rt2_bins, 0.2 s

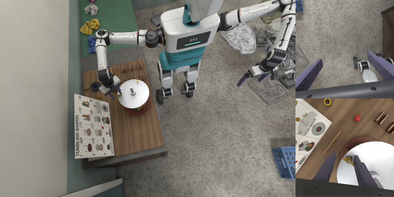R 280 -561 212, 0 -1 -100, -49 87 -1, 50. L 428 311 241, 0 0 -100, 0 -100 0, 128. Base. Camera 785 -352 1163, -41 0 -91, 21 97 -10

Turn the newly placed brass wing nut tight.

0 140 133 128 128 128 128 156 128 128 128 128 128 128 0 128 128 128
